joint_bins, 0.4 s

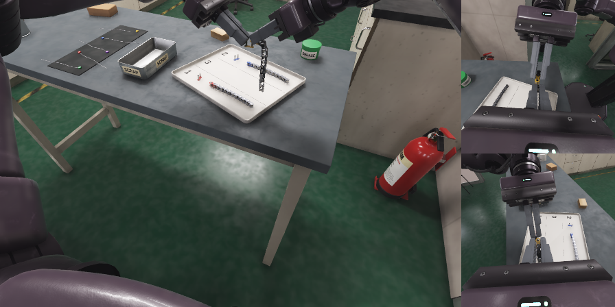R joints 98 -1 -64 48 -68 14 -116, 613 191 987, 14 78 -61, 98 -17 0, 9. L joints -55 138 38 60 19 86 -79, 615 227 977, -8 -83 -56, -100 9 0, 3. Torso joints 501. Camera 127 34 1208, 59 27 -76, 41 -91 0

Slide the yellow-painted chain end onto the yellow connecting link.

127 128 128 129 128 128 128 0 128 128 128 128 128 128 128 0 128
